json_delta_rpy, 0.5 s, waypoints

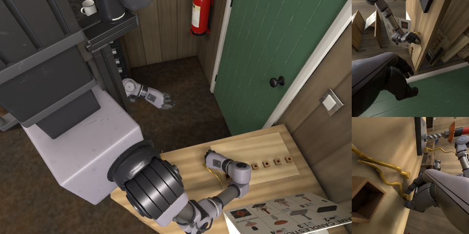R 407 -154 20, 52 48 -70, -71 70 -5, 6, tips 13 32 125, 22 62 126, 5 44 74, -11 40 66, -27 38 59. L 417 173 170, 83 -14 -54, 16 99 -1, 33, tips 15 -23 124, 23 -70 125, 5 -70 125, -11 -40 66, -27 -38 59. Base. Camera -3 -346 1100, 34 39 -85, 73 -68 -1

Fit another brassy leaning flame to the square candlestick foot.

{"right": {"position": {"x": 0.0, "y": 0.0, "z": 4.0}, "rotation": {"roll": -0.1, "pitch": 0.7, "yaw": 0.0}, "grip": 0.00, "thumb": {"thumb_x": 4.9, "thumb_y": 24.4, "thumb_z": -10.0}, "index": {"index_x": -2.2, "index_y": -26.4, "index_z": -10.5}, "middle": {"middle_x": 0.0, "middle_y": 0.1, "middle_z": -5.2}, "ring": {"ring_x": -0.1, "ring_y": 0.0, "ring_z": -5.2}, "little": {"little_x": 0.0, "little_y": 0.0, "little_z": -3.4}}, "left": {"position": {"x": -0.1, "y": 0.3, "z": 0.0}, "rotation": {"roll": -0.3, "pitch": 0.2, "yaw": 0.1}, "thumb": {"thumb_x": 0.1, "thumb_y": 0.6, "thumb_z": 0.0}, "index": {"index_x": 0.3, "index_y": -0.5, "index_z": 0.0}, "middle": {"middle_x": 0.0, "middle_y": -0.4, "middle_z": 0.0}, "ring": {"ring_x": -0.1, "ring_y": 0.0, "ring_z": 0.1}, "little": {"little_x": 0.0, "little_y": 0.0, "little_z": 0.1}}, "base": {"forward": -0.2, "left": -0.1, "turn_left": 0.0}}
